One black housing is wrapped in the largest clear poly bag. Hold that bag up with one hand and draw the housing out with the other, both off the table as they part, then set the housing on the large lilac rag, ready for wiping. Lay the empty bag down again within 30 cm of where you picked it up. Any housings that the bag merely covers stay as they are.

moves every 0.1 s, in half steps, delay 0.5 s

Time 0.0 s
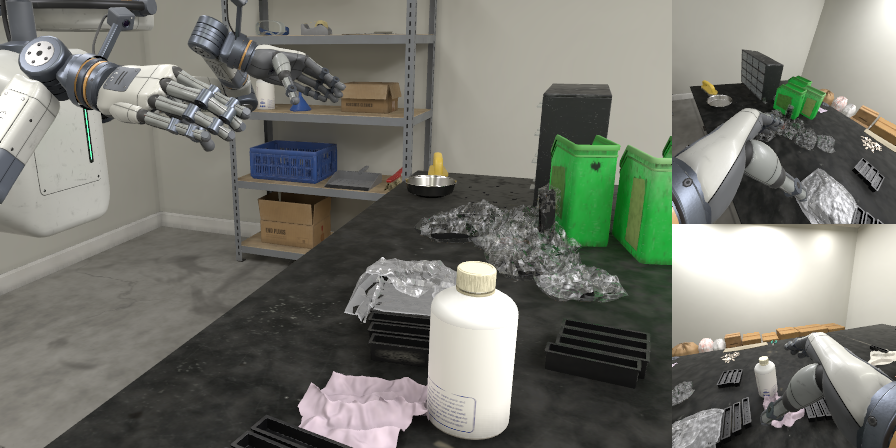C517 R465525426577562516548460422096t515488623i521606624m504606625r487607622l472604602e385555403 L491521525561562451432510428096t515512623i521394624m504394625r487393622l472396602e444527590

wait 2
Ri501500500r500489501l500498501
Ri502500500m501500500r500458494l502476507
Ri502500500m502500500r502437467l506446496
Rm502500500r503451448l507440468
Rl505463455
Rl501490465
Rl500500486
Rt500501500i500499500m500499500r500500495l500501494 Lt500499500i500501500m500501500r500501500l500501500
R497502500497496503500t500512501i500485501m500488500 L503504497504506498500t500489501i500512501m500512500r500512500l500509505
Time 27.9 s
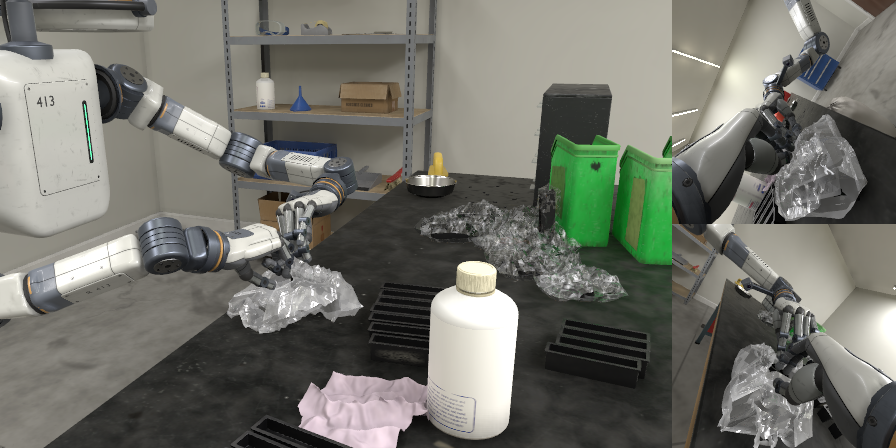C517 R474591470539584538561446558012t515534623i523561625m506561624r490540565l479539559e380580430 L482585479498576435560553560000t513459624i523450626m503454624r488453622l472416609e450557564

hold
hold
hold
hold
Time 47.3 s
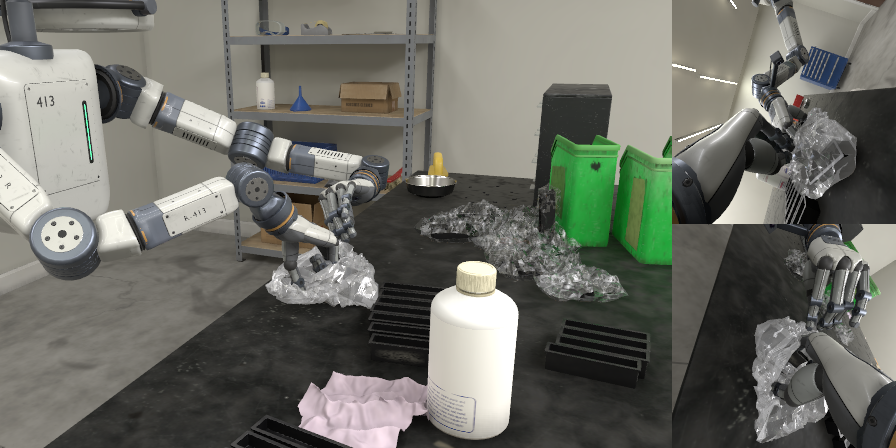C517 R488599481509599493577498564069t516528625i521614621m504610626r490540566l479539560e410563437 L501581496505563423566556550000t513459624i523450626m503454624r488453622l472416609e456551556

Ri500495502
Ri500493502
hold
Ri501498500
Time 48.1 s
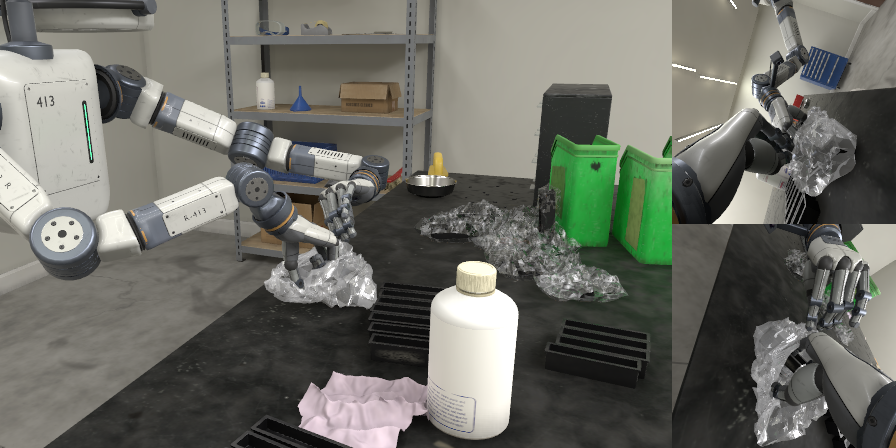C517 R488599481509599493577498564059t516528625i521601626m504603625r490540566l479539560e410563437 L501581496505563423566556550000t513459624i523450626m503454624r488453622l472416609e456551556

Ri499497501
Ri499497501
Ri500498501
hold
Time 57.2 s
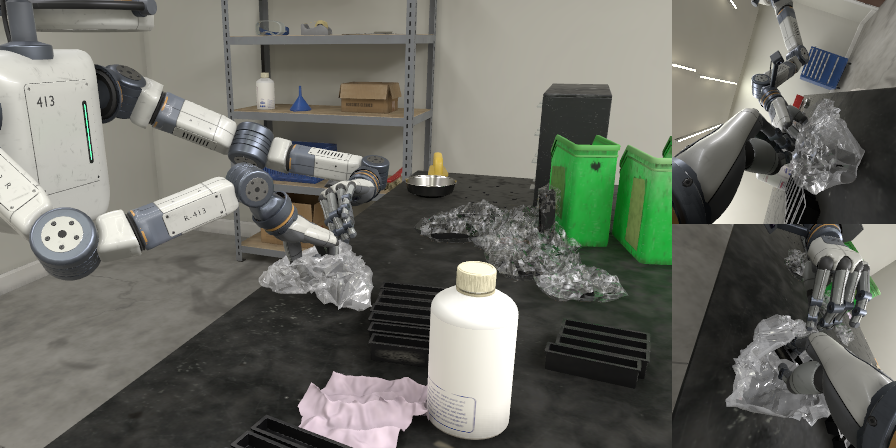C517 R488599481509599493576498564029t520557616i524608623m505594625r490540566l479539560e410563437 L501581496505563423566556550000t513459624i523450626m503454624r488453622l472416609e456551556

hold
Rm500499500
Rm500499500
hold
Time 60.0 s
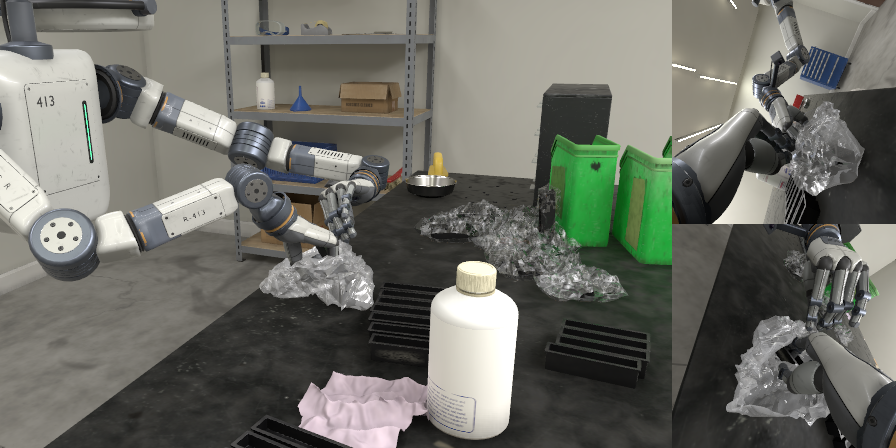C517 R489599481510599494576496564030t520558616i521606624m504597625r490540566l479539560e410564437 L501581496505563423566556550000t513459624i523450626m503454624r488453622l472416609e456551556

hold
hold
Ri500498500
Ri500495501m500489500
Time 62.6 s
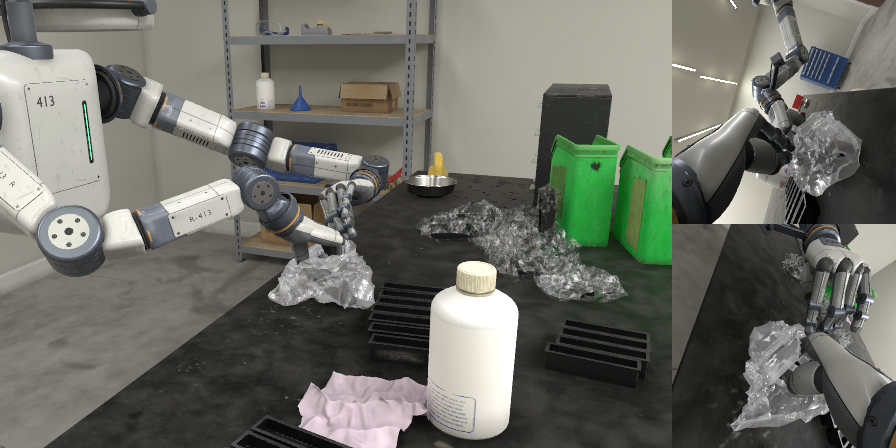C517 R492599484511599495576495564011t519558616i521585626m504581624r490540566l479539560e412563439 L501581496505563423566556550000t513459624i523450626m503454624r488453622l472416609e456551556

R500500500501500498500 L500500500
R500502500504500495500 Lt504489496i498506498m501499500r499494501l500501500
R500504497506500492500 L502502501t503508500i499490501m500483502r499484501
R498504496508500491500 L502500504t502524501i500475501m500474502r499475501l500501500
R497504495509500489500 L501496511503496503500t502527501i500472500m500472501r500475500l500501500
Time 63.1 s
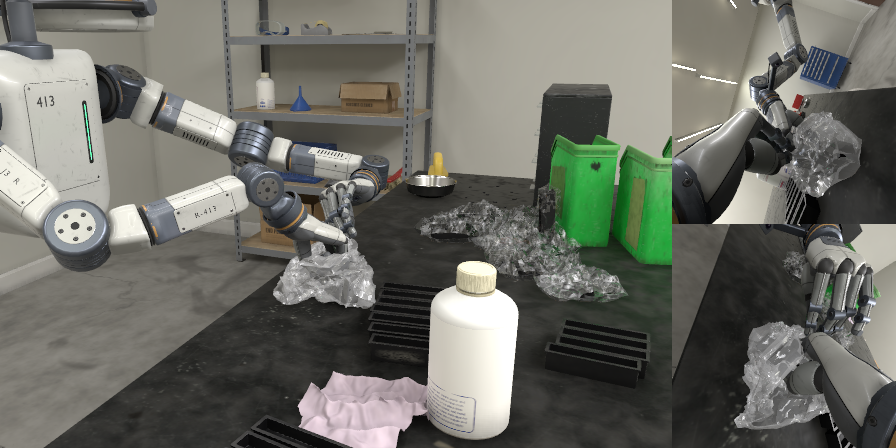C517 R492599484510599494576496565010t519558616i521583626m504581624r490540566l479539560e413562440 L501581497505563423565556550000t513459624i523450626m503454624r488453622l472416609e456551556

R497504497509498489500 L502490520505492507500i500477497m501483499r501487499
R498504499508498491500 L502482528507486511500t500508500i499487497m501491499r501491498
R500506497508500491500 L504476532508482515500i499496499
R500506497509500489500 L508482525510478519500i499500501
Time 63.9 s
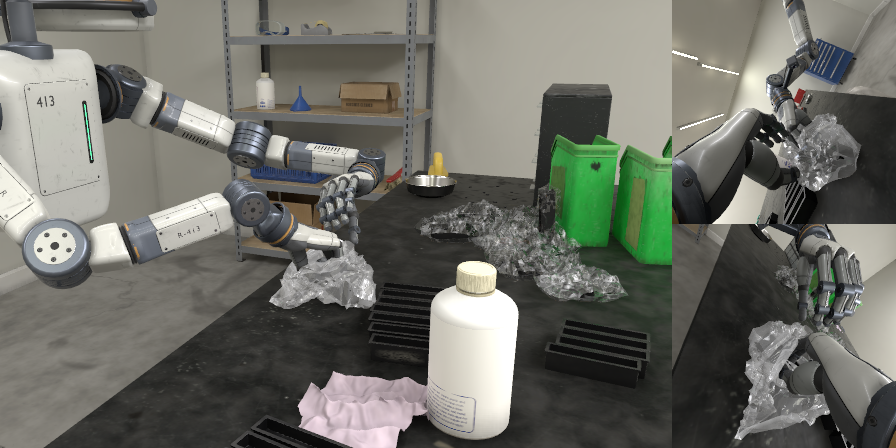C517 R492600484521598504574481564010t520558616i521584626m504581624r490540566l479539560e407567437 L502578502507567426558558557050t515486625i521419625m504422625r488422622l472418609e454551562

R498506499508500491500 L521508497511476525500
R500506500509500489500i500499500 L521510497509476523500
R501506498509498489500 L520508498509474523500
R500506497508498491500 L517508499509478521500
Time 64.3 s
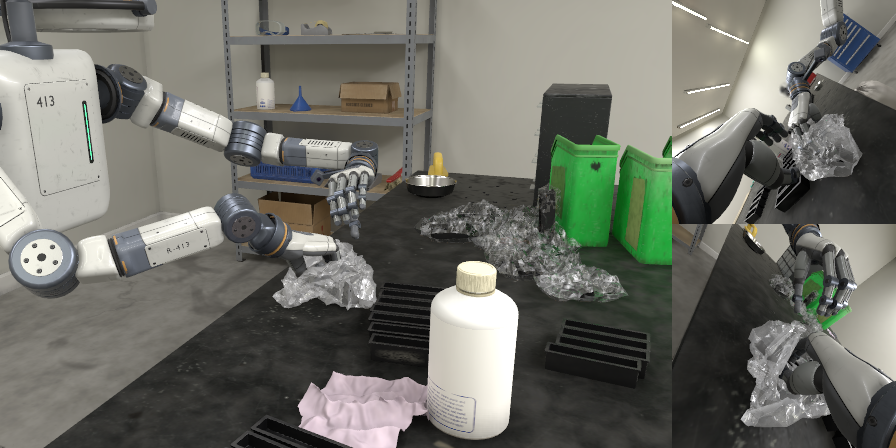C517 R492601484529595512571471563010t520558616i521584626m504581624r490540566l479539560e403570436 L505578504508573432536561570051t515486625i521420626m504421625r488420621l472418609e451551569

R500504497504500493500 L514506499507484516500
L508504499504490508500
R500500500501500498500
hold
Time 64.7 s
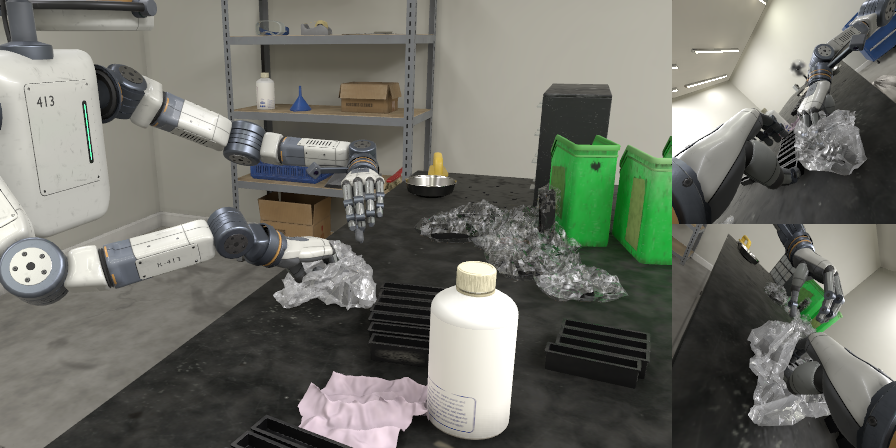C517 R492602484536592518568461562010t519558616i521583626m504581624r490540566l479539560e400572435 L509580504505579439510560579051t515486625i521420626m504421625r488420621l472418609e450551570

hold
hold
L500508494503500500500t500497500i500503500m500503500r500502500l500502500
L498516487504500501500t500495500i500505500m500505500r500505500l500504500
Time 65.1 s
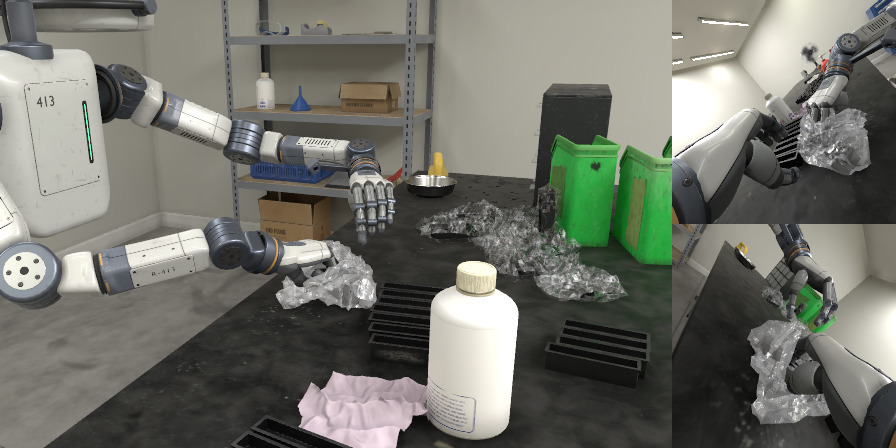C517 R492603484540589520566457561009t520558616i521583626m504581624r490540566l479539560e398573434 L512581504503582443496557582051t515486625i521420626m504421625r488420621l472418609e450551571

L494526479507502501500t500495500i500505500m500505500l500504500
L493534474507502501500t500495500i500506500m500505500r500505500l500504500
L495536475507500501500t500495500i500505500m500504500r500505500l500504500
L496536483t500498500i500502500m500501500l500504500
L496534489t501492498i500505498m500503499
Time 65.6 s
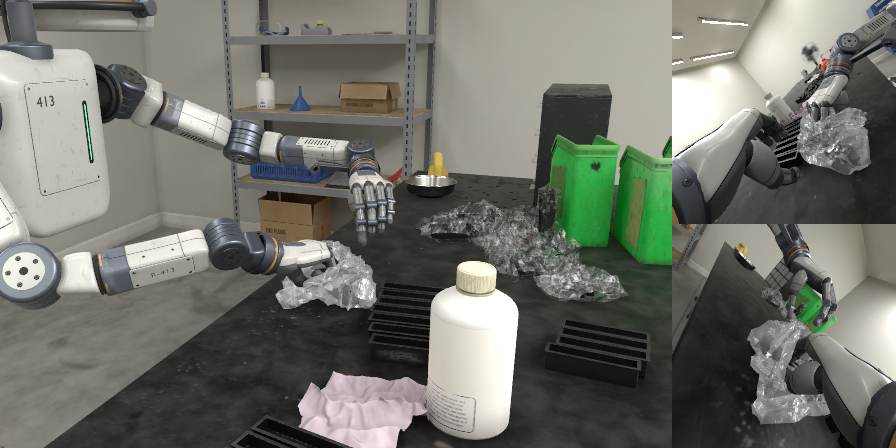C517 R492603484540589521566456561009t520558616i521583626m504581624r490540566l479539560e397574434 L512581504503582443496557582050t515486625i521420626m504421625r488420621l472418609e450551571

L498532493t500498500i501501500m500501500
L500530494
L500530494
L500524494
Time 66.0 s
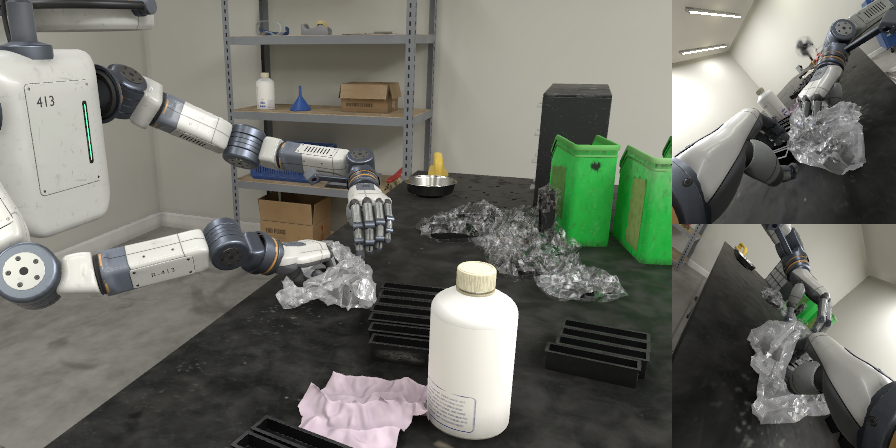C517 R492603484540589521566456561009t520558616i521583626m504581624r490540566l479539560e398574434 L511588499502585448496552585036t515479625i520428626m504428625r488427621l472424609e451553567

L500516497
hold
Li499500499
hold
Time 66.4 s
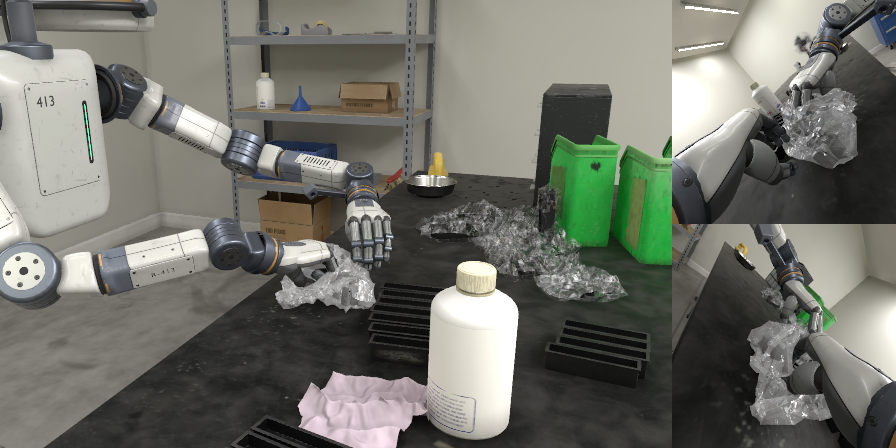C517 R492603484540589521566456561009t519558616i521583626m504581624r490540566l479539560e397574434 L510595497502585448496552585031t515476624i521430626m504429625r488429621l472426609e450556564

Lt500501500
hold
Lt500502500
Lt500498500i500501500m500502500r500502500l500502500
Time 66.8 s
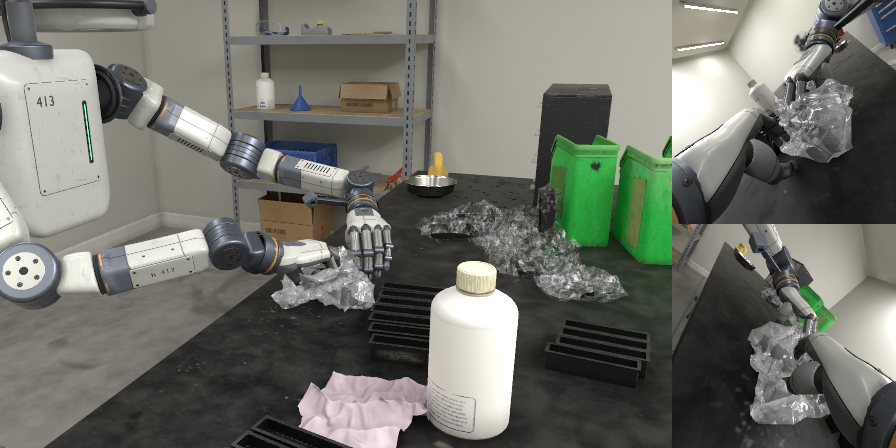C517 R492603484540589521566456561009t520558616i521583626m504581624r490540566l479539560e397574434 L510599496502585448496552585031t515476625i522430626m504429625r488429621l472427609e450557562

L500504497t500495500i500504500m500505500r500505500l500505500
L501504496m500505500
L501502496t500496500i500504500m500505500r500505500l501505500
L501502496t500496500i500504500m500505500r500505500l501506500
L500502494t500496500i500504500m500505500r500505500
L501502493t500496500i500504500m500505500r500505500l500505500
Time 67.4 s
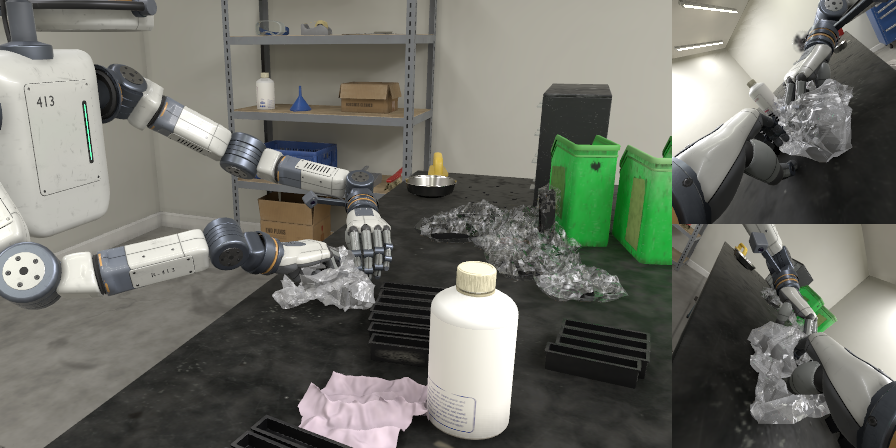C517 R492603484540589521566456561009t520558616i521583626m504581624r490540566l479539560e398574434 L510599496502586448496552585031t515476624i521429625m504430625r488430621l472427609e450557562

L500502494t500496500i500504500m500505500r500505500l500505500
L501502496t500496500i500504500m500505500r500505500l500505500
L501504496t500496500i500504500m500505500r500505500l500506500
L500504494t500495500i500504500m500505500r500505500l500506500
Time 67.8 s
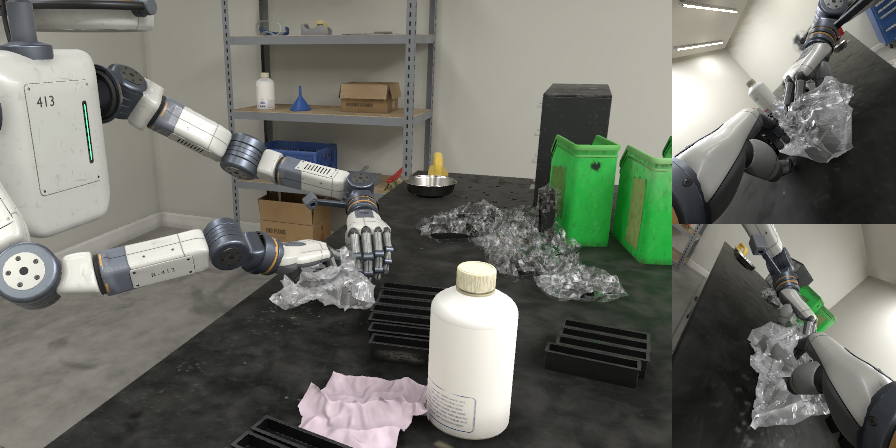C517 R492603484540589521566456561009t520558616i521583626m504581624r490540566l479539560e398574434 L510600496502586448496552585019t515470624i521434625m504436625r488436621l473434609e451557561

L500504494t500495500i500504500m500505500r500505500l500506500
L500504494t500495500i500505500m500506500r500505500l500506500
L501502496t500494500i500505500m500506500r500505500l500505500
Lt500493500i500506500r500504500
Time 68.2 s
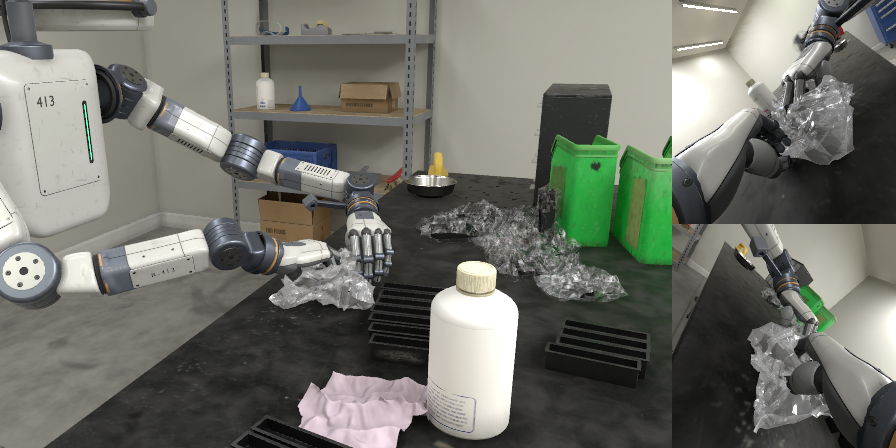C517 R492603484540589521566456561009t520558616i521583626m504581624r490540566l479539560e398574434 L510600494502586448496552585009t515465624i521439625m504443626r488442622l473440609e451557560

Lt500493499i500507499m500503499r500503500
Li500509498
Lt500491497i500506498
Lt501481494i499510496m500505498
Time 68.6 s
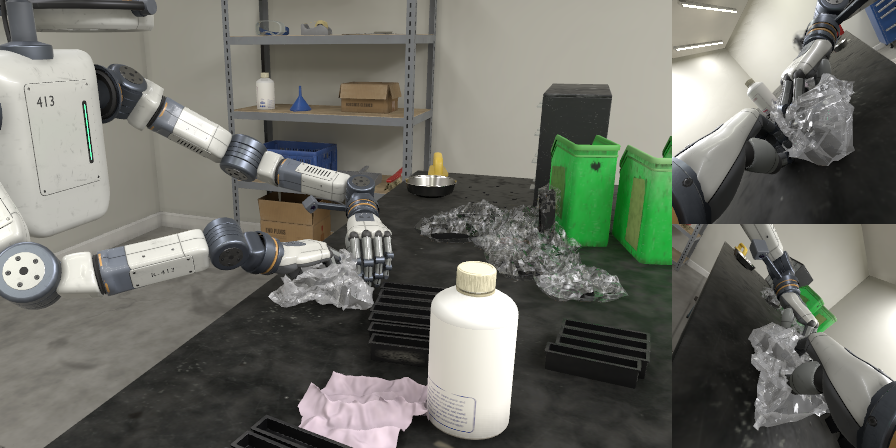C517 R492603484540589521566456561009t520558616i521583626m504581624r490540566l479539560e398574434 L510601493502585448496552585000t515461625i521443626m504449626r488449622l472448610e451557559

Lt502471489i498515494m501507496
L500500503t503468486i498518492m501508495
L503500505
L505500510m500507496
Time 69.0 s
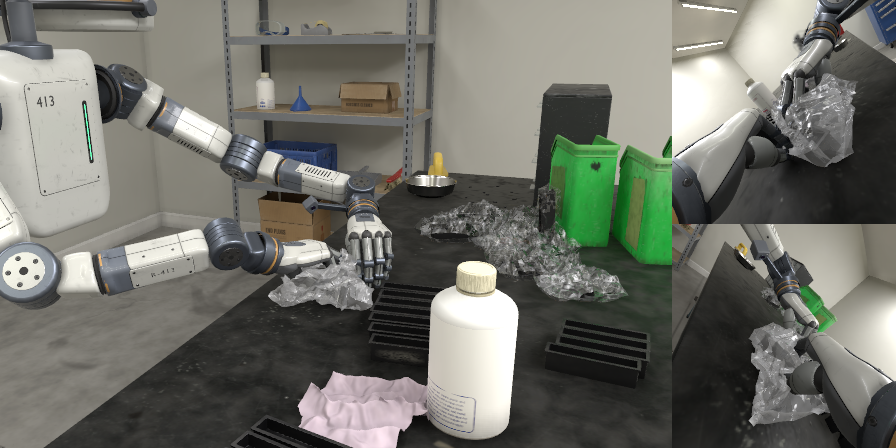C517 R492603484540589521566456561009t520558616i521583626m504581624r490540566l479539560e397574434 L510601493502585448496552585000t515459626i521445627m504452626r488453622l472451610e451557559

L507498514
L509498518
L511498517
L510496516
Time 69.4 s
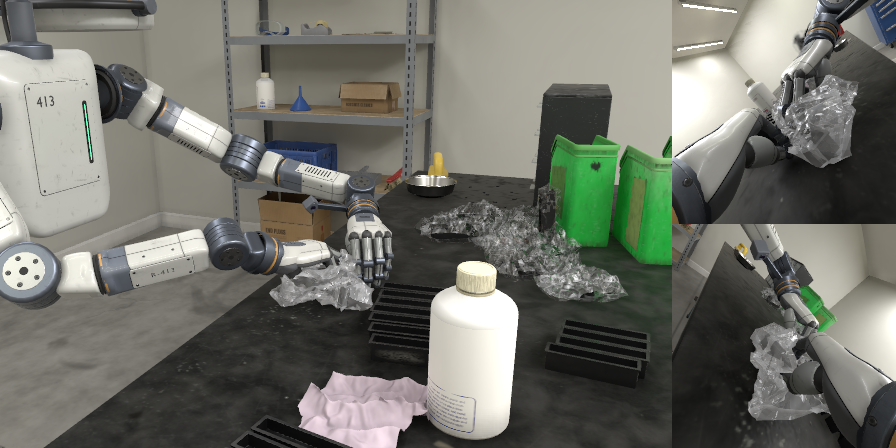C517 R492603484540589521566456561009t520558616i521583626m504581624r490540566l479539560e397574434 L510600493502585448496552585000t515456625i520444627m505454625r488453622l472451610e451557559

L511496517
Ri500499500 L510498516
Ri500499500 L507500511
L503500505
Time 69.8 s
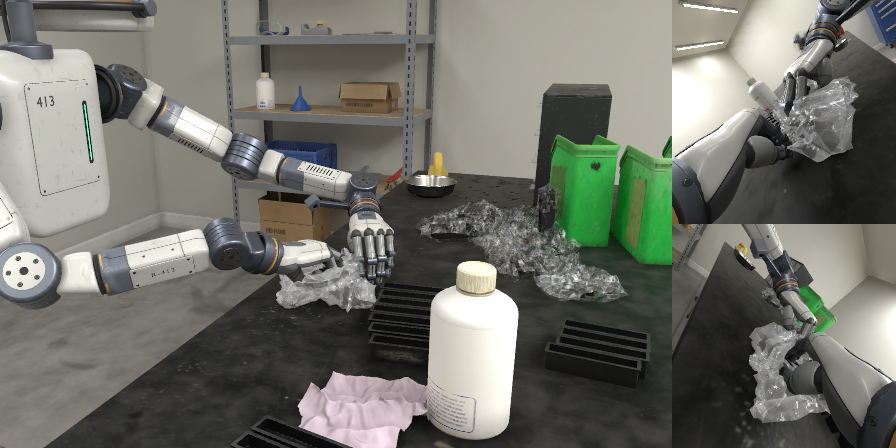C517 R492603484540589521566456561010t520558616i521584626m504581625r490540566l479539560e398574434 L512600496502585448496552585000t515455625i520442627m503455625r488453622l472451610e452557559

hold
hold
hold
R500500500
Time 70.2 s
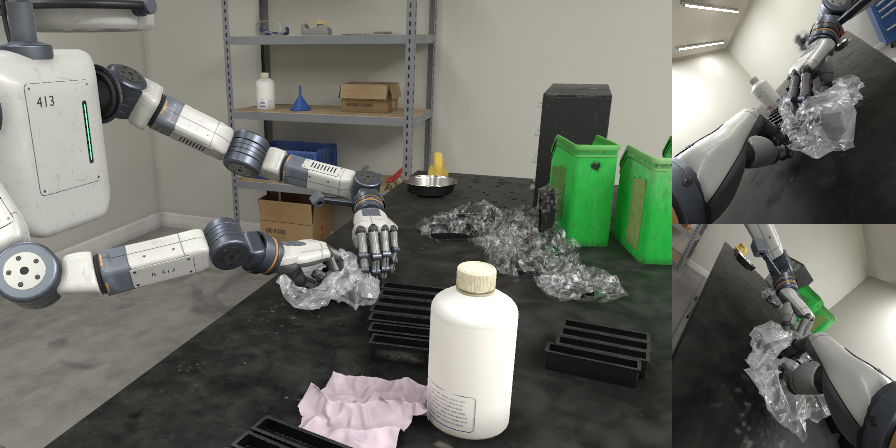C517 R492603484540589521566456561010t520558616i521583626m504582625r490540566l479539560e398574434 L514600499503585448496552585000t515455625i520442627m503455624r488453622l472451610e453555558

hold
Rt496479508
Rt496475508i500501500
Rt497477506
Rt497480502i500499500
Rt497479501
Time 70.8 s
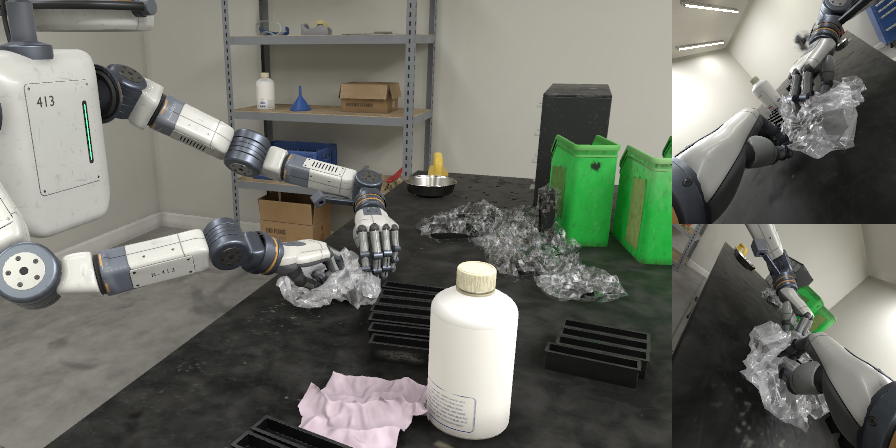C517 R492603484540589521566456561010t520558616i521583626m504583625r490540566l479539560e398574434 L514600500503585448496552585000t515455625i520442627m503455624r488453622l472451610e453554557

Rt497477501
Rt498475501
Rt498476501
Rt499475501
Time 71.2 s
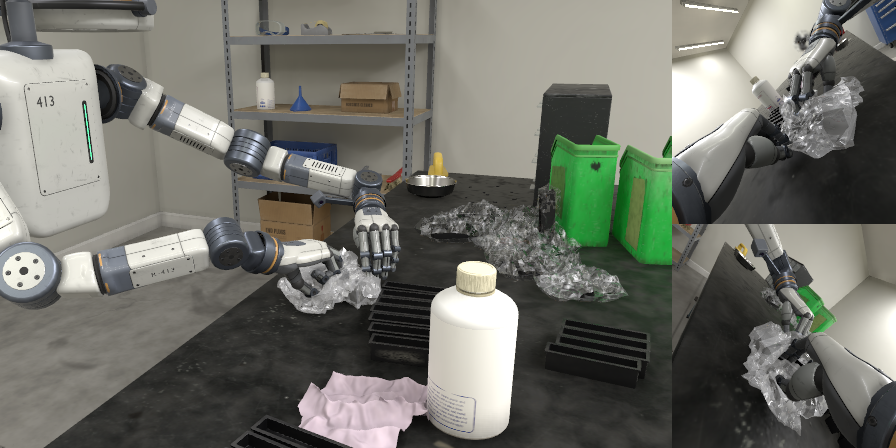C517 R492603484540589521566456561031t516538623i521584626m504582625r490540566l479539560e398574434 L514600500503585448496552585000t515455625i520442627m503455624r488453622l472451610e453554557

Rt499474501
Rt500474501
Rt501477501
Rt502483501
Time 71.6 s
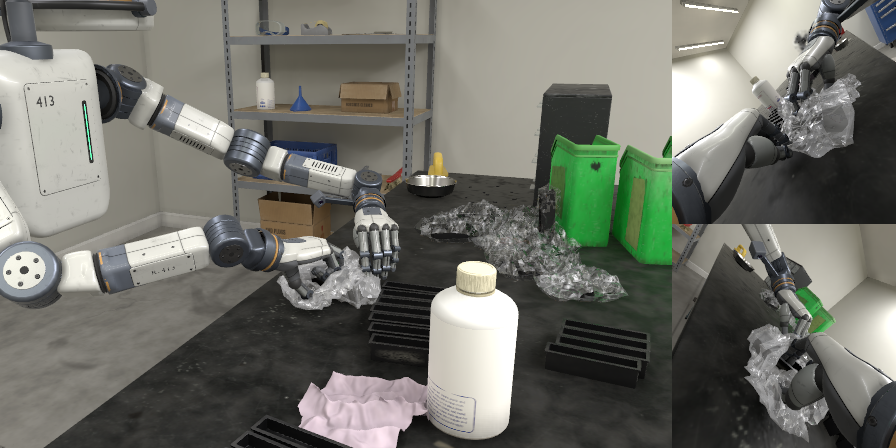C517 R493601484541589521566455561042t514525623i521583626m504581625r490540566l479539560e398573434 L514600500503585448496552585000t515455625i520442627m503455624r488453622l472451610e453554557

hold
hold
Rt501486500i502502499m501500500
R497520497496500507500t501496499i503500499m502498501
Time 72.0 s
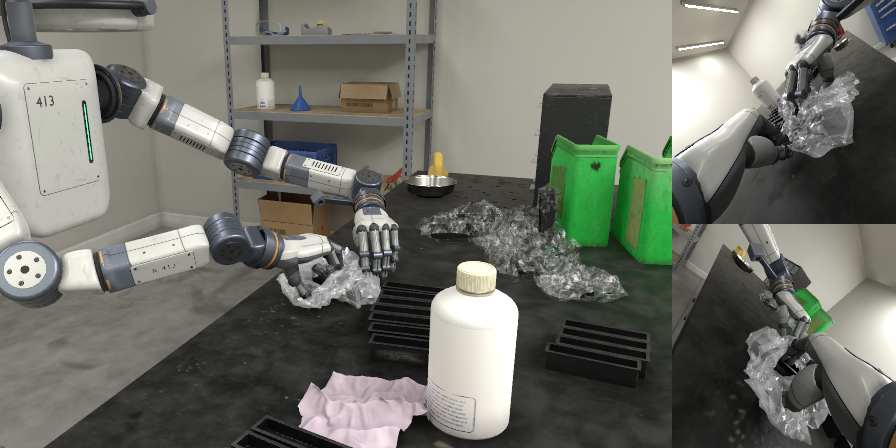C517 R493600485541589521565455561049t513518624i521582626m504581624r490540566l479539560e398573434 L514600500503585448496552585000t515455625i520442627m503455624r488453622l472451610e453554557

R499518502493500512500i502498499
R500514503490500512500t501498500i501500500m501501501
R502508504490502512500t502503500i500498500m500498500r500500499l500500499
R500506506491502514500t502507499i500497500m500496499r500500497l500500497
R500502506493502512500t502504500m500496499l501500497
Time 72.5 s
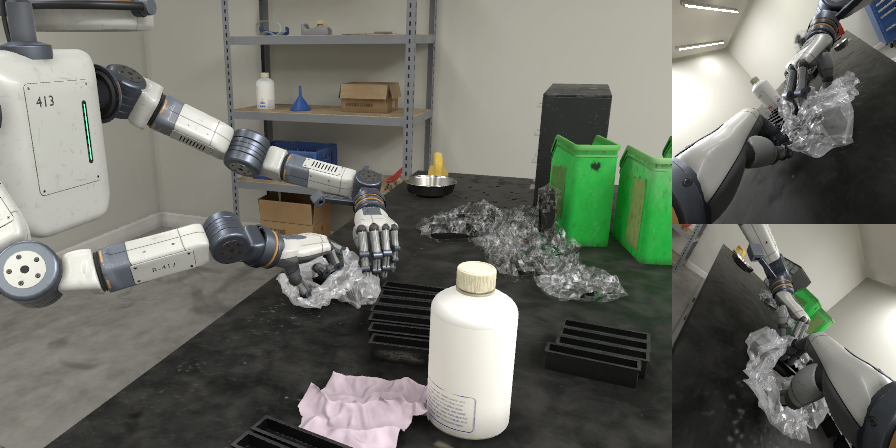C517 R493600484541589521566455561048t514519625i521583626m504581624r490540566l479539560e398573434 L514600500503585448496552585000t515455625i520442627m503455624r488453622l472451610e453554557

R502500501495500506500r500500497
Rt500488501m500501500r500500502l500500502
Rl500500502
hold
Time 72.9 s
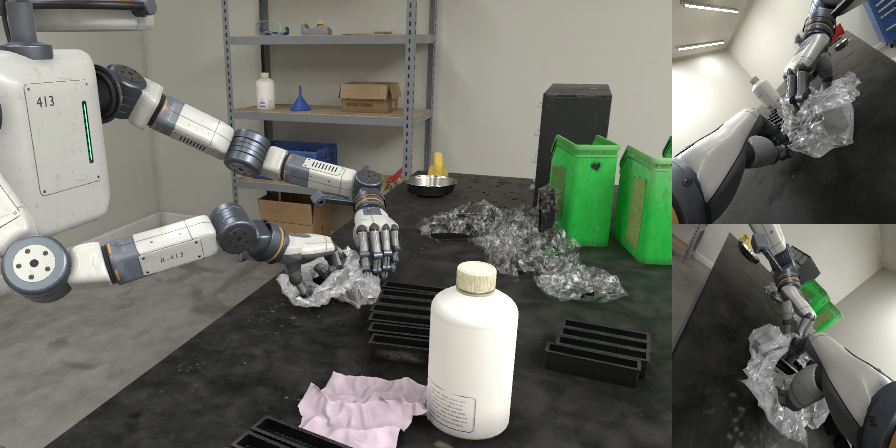C517 R493601484533593515569465563045t513522624i524582625m506581626r490540566l479539560e401571435 L514600500503585448496552585000t515455625i520442627m503455624r488453622l472451610e453555557

Rt500493500l500500501
R500502500t500493500
hold
Rt501493500
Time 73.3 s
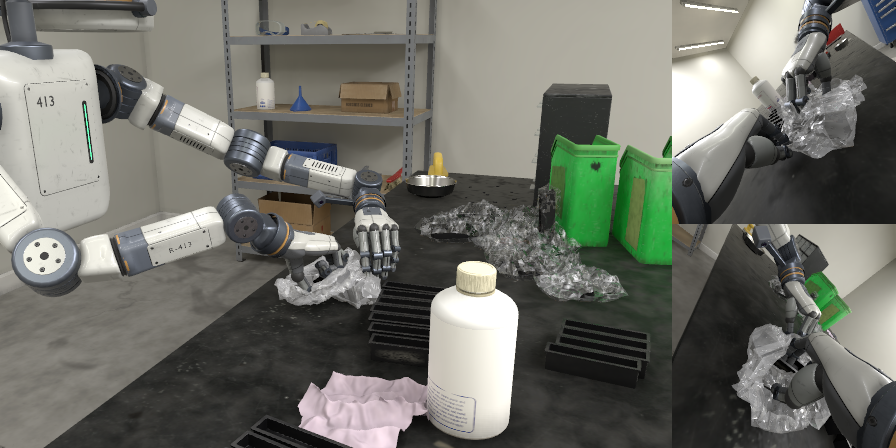C517 R493601485529595511571471564041t515524624i523580625m506579625r491540563l479539557e404570436 L514600500503586448496552585000t515455625i520442627m503455624r488453622l472451610e453554557

Rt501494501
Rt501494501
Rt501501501i500495500m500496500
R497504497501500498500t500511500i500488500m500488500
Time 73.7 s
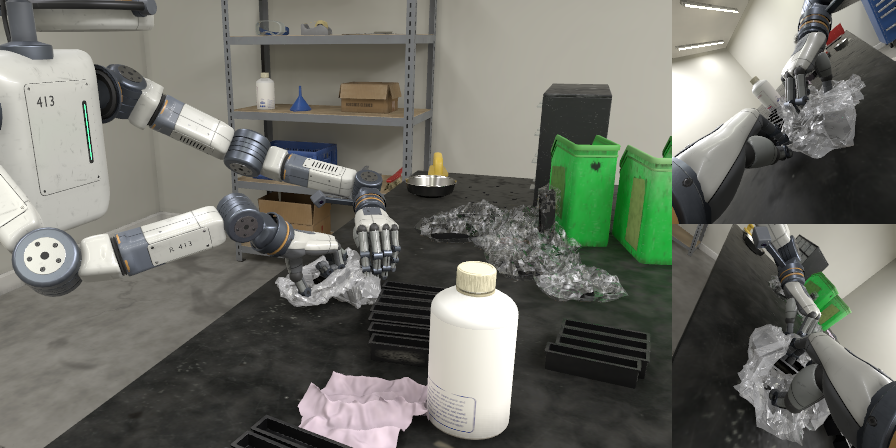C517 R493601485529595511571471564048t514517624i523579625m506579625r490540565l479539559e404570436 L514600500503586448496552585000t515455625i520442627m503455624r488453622l472451610e453554557

R495504496504500495500i500488500
R497504495505500494500t500512500i500501500m500502500
R495506493505500494500t501505499i500495499m500496499
R494504492505500494500t502517495i499487497m500488497r500500498l500500498
R494502495505500494500t503528488i498479494m499479493r500500497l501500497
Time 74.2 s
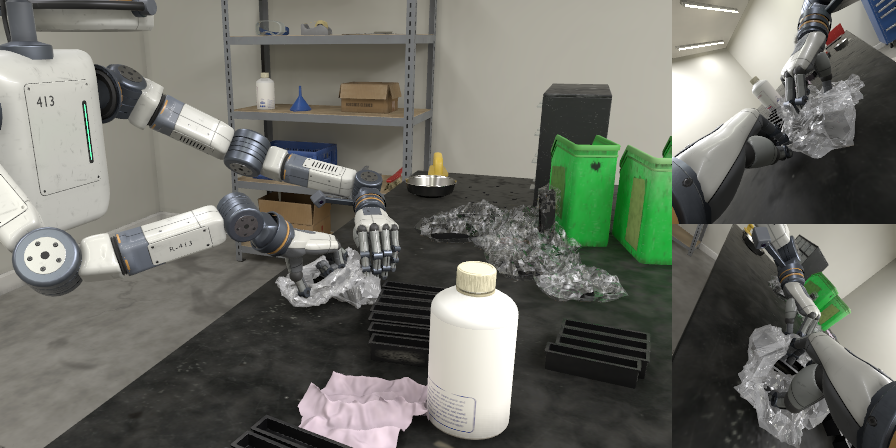C517 R493601485529595511571471564048t515516624i524578625m506579625r490540565l479539559e404569436 L514600500503586448496552585000t515455625i520442627m503455624r488453622l472451610e453554557

R494504492504500495500t503529487i498481494m499481493
R492506491504500495500t502518491i498484495m499484494r500500497l501501497
R492508491505500494500t501506498i498489497m500488496r500500497
R493508489506498492500t501505499m500489497l500500498
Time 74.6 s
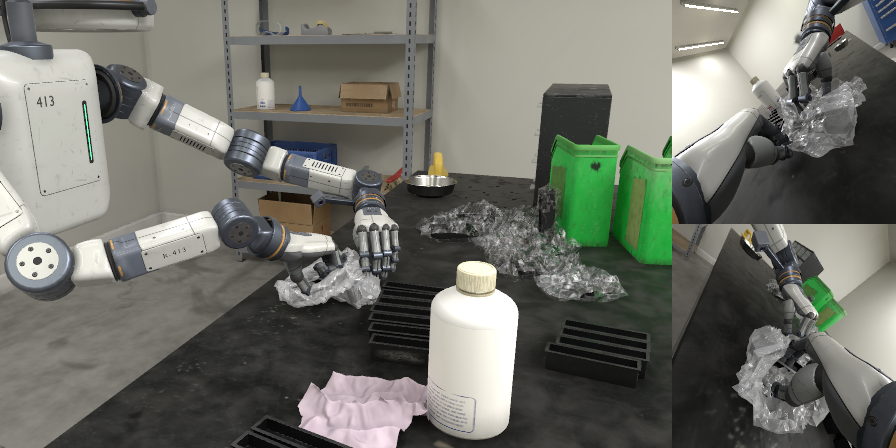C517 R492601484532594514570466563031t515528624i524573626m506574625r490540565l479539559e401571435 L514600500502585448496552585000t515455625i520442627m503455624r488453622l472451610e453554557

R493508489506498492500t500503500i499490498m500490497r499500497l500500498
R492508491505500494500t500499502i500492499m500492498l500500498
R494506492503500497500t499496502i500494499m500493498r500501497l500501498
Rt499495503r500501498l500501498
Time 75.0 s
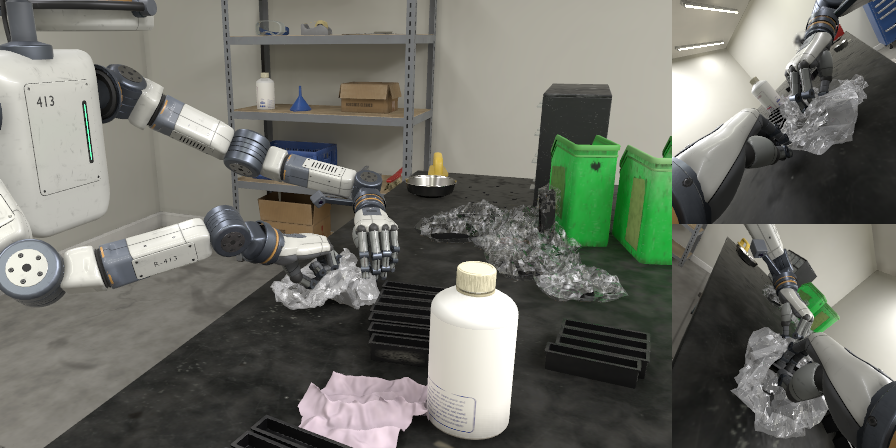C517 R492600484537591518568460562000t517548617i523561624m505564624r491540562l479539556e398573434 L514600500502585448496552585000t515455625i520442627m503455624r488453622l472451610e453555557

Rt499494502i499495499m500495499r500501499
Rt499487503i500503500m501501500r500500507l501499506
Ri500504500r500499508l500499505
Rl500499504
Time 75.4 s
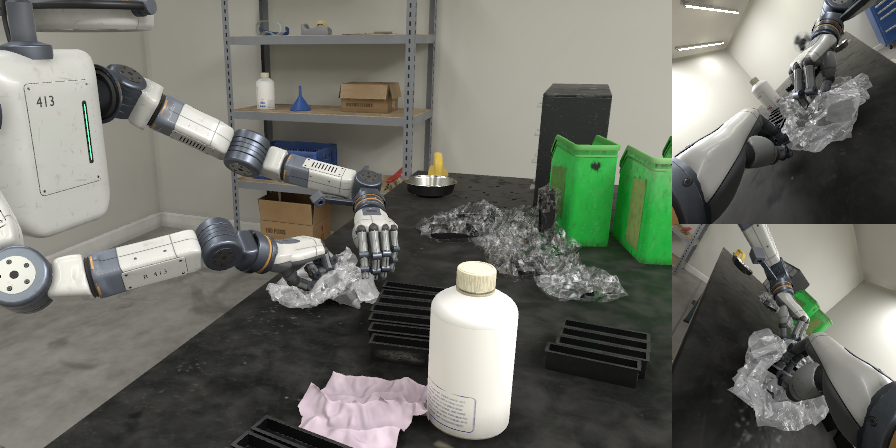C517 R491601483543587523564452560001t517546620i524561625m506563625r490540559l479540553e395574432 L514599500502585448496552585000t515455625i520442627m503455624r488453622l472451610e453555557

Rl500500502
Rr500500502
R500504500500500500500t500504501l500500502
R502502501501500498500t500504500
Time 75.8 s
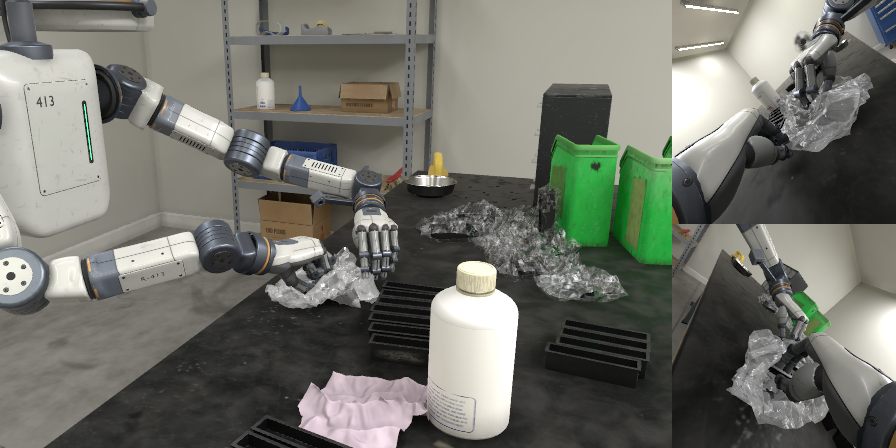C517 R491601483543587524564452560009t515538623i524561626m506563626r490541559l479540553e395574432 L514600500502585448496552585000t515455625i520442627m503455624r488453622l472451610e453555557

R503502503503500497500t500505500
R503500503503500497500t500505500
R503500503503500497500
R505500504504500495500t500504500
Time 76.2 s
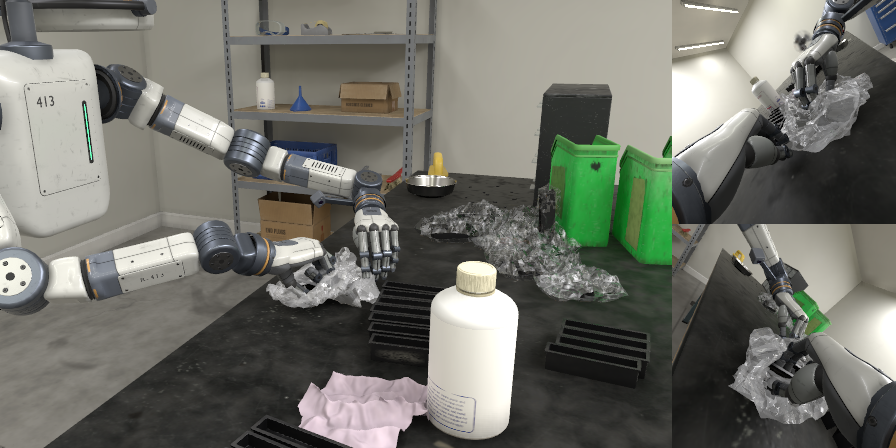C517 R490601482543587524564452560021t515530624i524565626m507566626r490540566l479540558e394574432 L514600500502585448496552585000t515455625i520442627m503455624r488453622l472451610e453555557

Rt500505500
R502498501t500505500
Rt500506500
Rt500505500
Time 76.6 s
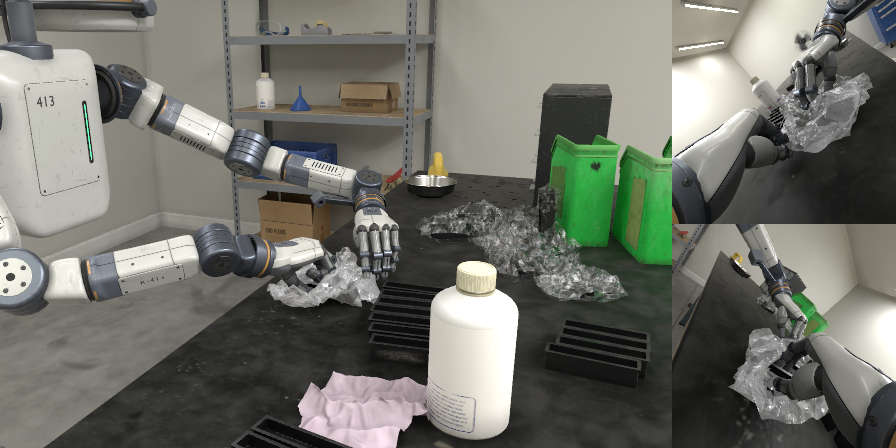C517 R491601483545586525563450559014t515537625i524565625m507566626r490540566l478539559e394575432 L514600500502585448496552585000t515455625i520442627m503455624r488453622l472451610e453554557

Rt500504500
R500500500t500503498i500498500m499496499
Rt501516494i499490498m499489497r500501498l501500499
Rt503529486i498484495m499483493r500500497l501500497
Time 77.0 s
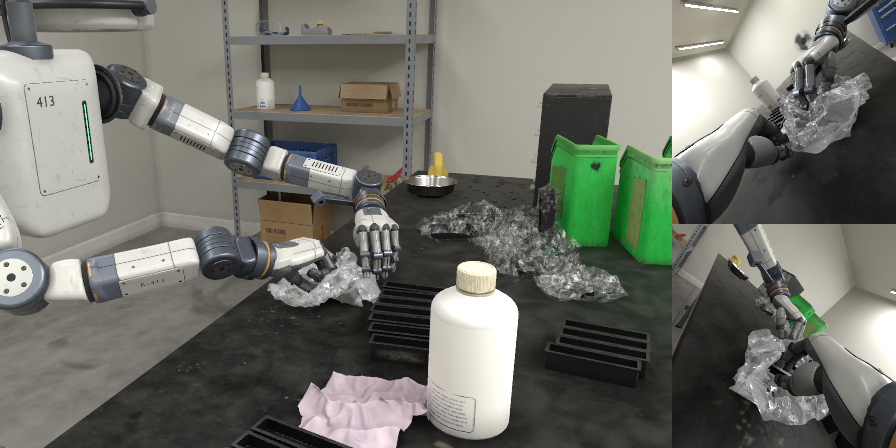C517 R492601483547584526562448559008t515542625i524564625m507564626r490540566l478539559e394575432 L514600500503586448496552585000t515455625i520442627m503455624r488453622l472451610e453554557

Rt505536480i497481493m499479490
Rt505536480r500500497l500500497
Rr500500497
Rr500500497l500500498
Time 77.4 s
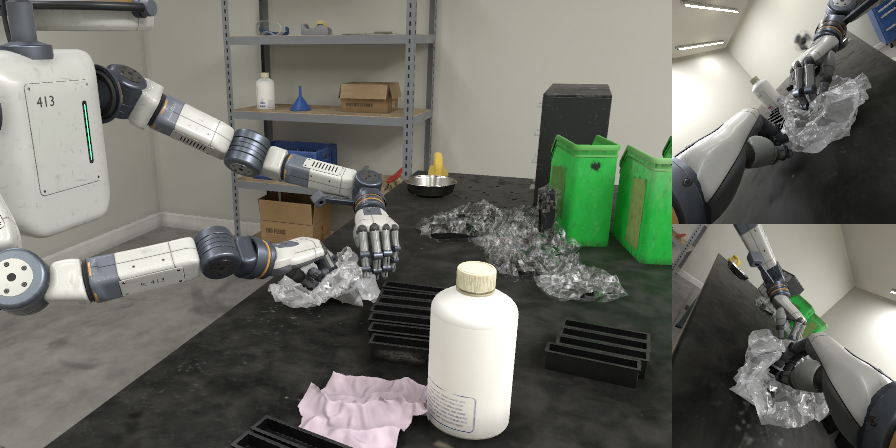C517 R492601483547584526562448559002t515546624i524563625m506564626r490540566l478539559e394575432 L514600500503586448496552585000t515455625i520442627m503455624r488453622l472451610e453554557

Rr500500497l501501498
hold
Rr500501497l500501498
R499498502 L499496502
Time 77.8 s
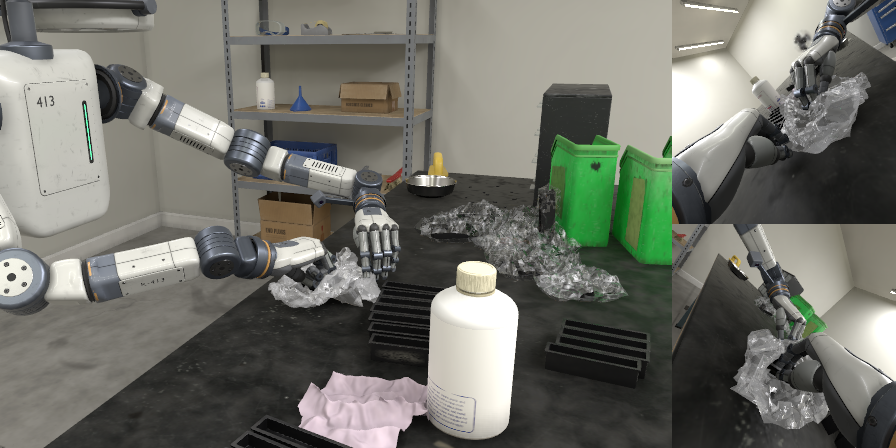C517 R492601484547584526562447559000t515548624i524560625m508562626r490540562l479539556e394575432 L514600500502586448496552585000t515455625i520442627m503455624r488453622l472451610e453554557

R495490503 L496490505
R491480508503498500500r499501499l500501499 L492478509
R488468511 L488466514497500500500
R485460511504500498500 L488458514494502500500
R488456508507500498500i497482492r500501499 L490456512493504499500
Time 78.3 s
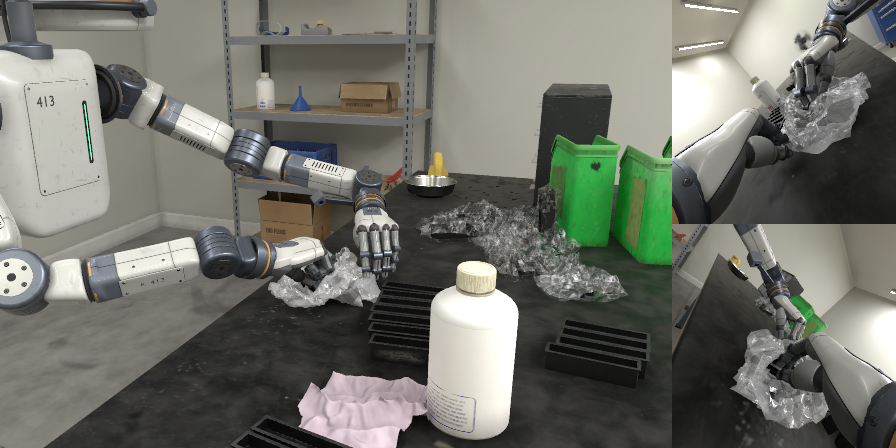C517 R492601484547584526562447559000t515548624i524560625m508562626r491541558l479541553e394575432 L514600500502586448496552585000t515455625i520442627m503455624r488453622l472451610e453554557

R492456504510500495500 L495456509490506499500
R493456502510498495500 L498456509487506500500
R493464502510498498500 L499460507489504501500
R496472502508498496500 L499470507493504499500
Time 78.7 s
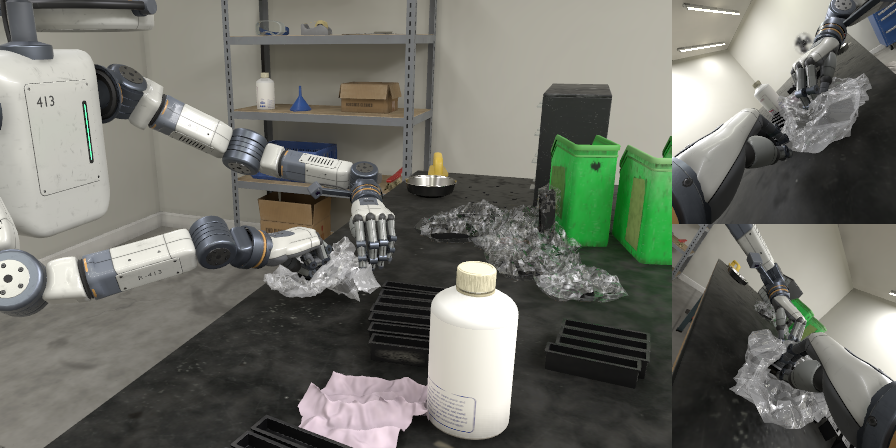C517 R489595485547584528561446558000t513549624i524560625m509562626r490542557l478542551e393575432 L512594502502585447496553585000t515455625i520442627m503455624r488453622l472451610e451555563

R496482502 L500482503496502499500
hold
R500500500500500500500
R500500500 L500500500
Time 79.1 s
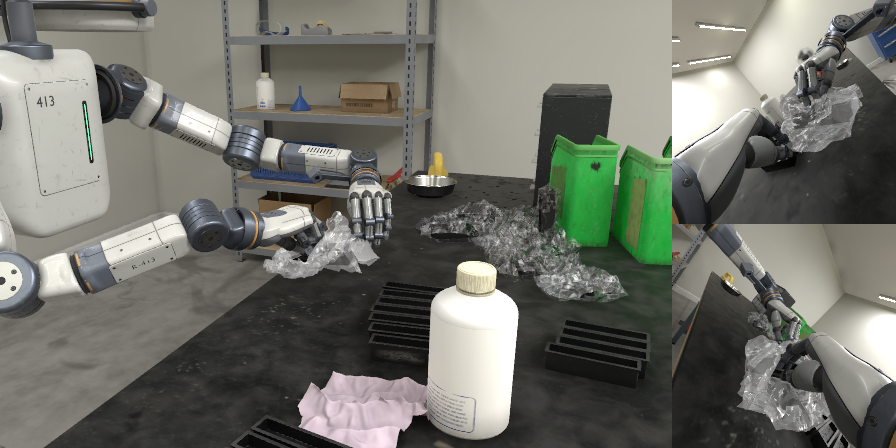C517 R488586487549580534559441555000t508551622i525557624m509563626r490542556l478542551e392575431 L511584504500581441499559581000t515454625i520442627m504455624r488453622l472451610e451553567

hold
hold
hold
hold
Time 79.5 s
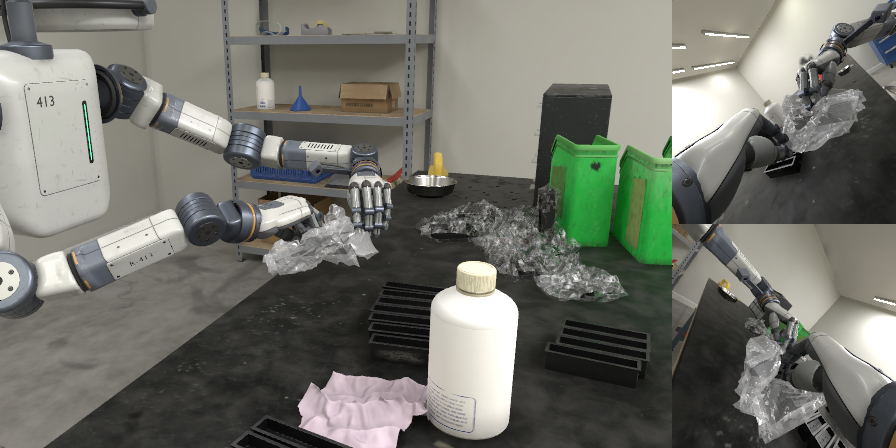C517 R487583487550579536558439553000t507551622i525556624m509563626r490542556l478542551e392575430 L511581505500579439500561579000t515454625i520442627m504455624r488453622l472451610e451553568

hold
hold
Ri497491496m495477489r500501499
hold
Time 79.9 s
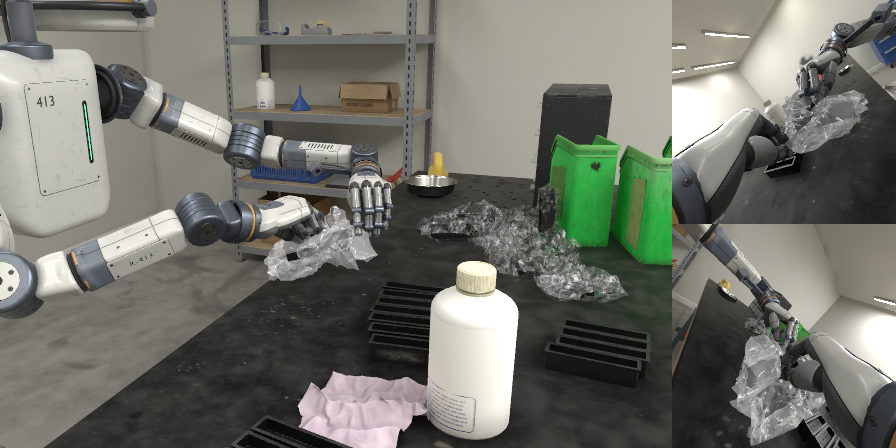C517 R487583487550579536558438553000t505552622i524553623m510564627r490542556l478542551e392575430 L511581504500579439500561579000t515454625i520442627m504455624r488453622l472451610e451553568

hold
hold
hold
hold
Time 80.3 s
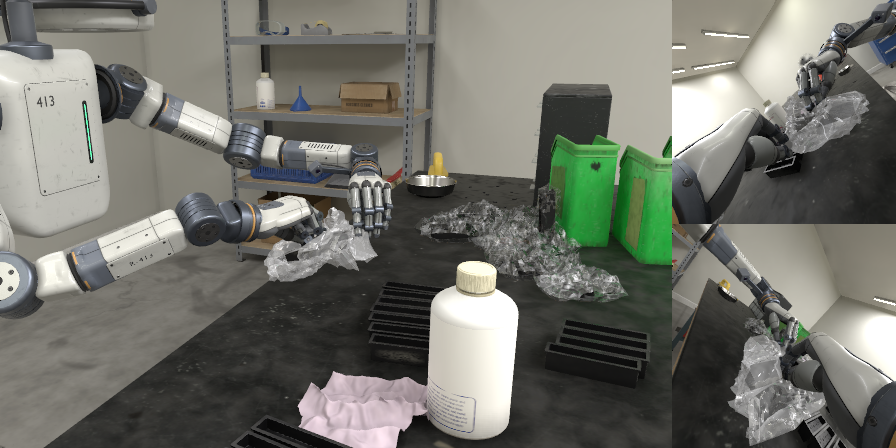C517 R487583487550579536558439553000t504553621i523551622m510564627r490542556l478542551e392575430 L511581505500579439500561579000t515454625i520442627m504455624r488453622l472451610e451553568

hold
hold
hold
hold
